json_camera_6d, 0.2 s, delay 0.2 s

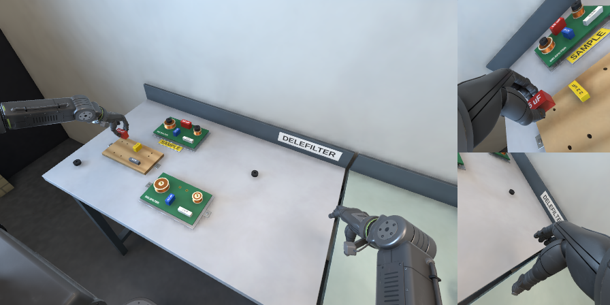R 290 210 610, -3 69 72, -5 -72 69, 81, tips 13 -10 103, 18 89 104, 3 90 105, -11 90 102, -24 88 86. L -444 -84 969, -2 70 72, -46 63 -63, 18, tips 13 -23 104, 20 -53 105, 5 -53 105, -8 -34 48, -18 -34 43. Base. Camera 731, 2 -69 -72
{"right": {"position": [0.290, 0.210, 0.610], "rotation": [-0.999, 0.018, -0.052, -0.048, -0.722, 0.690], "gripper": 0.081, "thumb": [0.013, -0.010, 0.103], "index": [0.018, 0.089, 0.104], "middle": [0.003, 0.090, 0.105], "ring": [-0.011, 0.090, 0.102], "little": [-0.024, 0.088, 0.086]}, "left": {"position": [-0.444, -0.084, 0.969], "rotation": [0.890, 0.340, -0.303, -0.455, 0.633, -0.627], "gripper": 0.018, "thumb": [0.013, -0.023, 0.104], "index": [0.020, -0.053, 0.105], "middle": [0.005, -0.053, 0.105], "ring": [-0.008, -0.034, 0.048], "little": [-0.018, -0.034, 0.043]}, "base": [0.000, 0.000, 0.000]}

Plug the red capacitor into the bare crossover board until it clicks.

{"right": {"position": [0.290, 0.210, 0.609], "rotation": [-0.998, 0.016, -0.053, -0.048, -0.722, 0.690], "gripper": 0.081, "thumb": [0.013, -0.010, 0.103], "index": [0.018, 0.089, 0.104], "middle": [0.003, 0.090, 0.105], "ring": [-0.011, 0.090, 0.102], "little": [-0.024, 0.088, 0.086]}, "left": {"position": [-0.351, -0.041, 0.903], "rotation": [0.890, 0.347, -0.295, -0.455, 0.640, -0.619], "gripper": 0.003, "thumb": [0.014, -0.034, 0.101], "index": [0.019, -0.046, 0.103], "middle": [0.005, -0.049, 0.103], "ring": [-0.008, -0.034, 0.047], "little": [-0.018, -0.034, 0.043]}, "base": [0.000, 0.000, 0.000]}
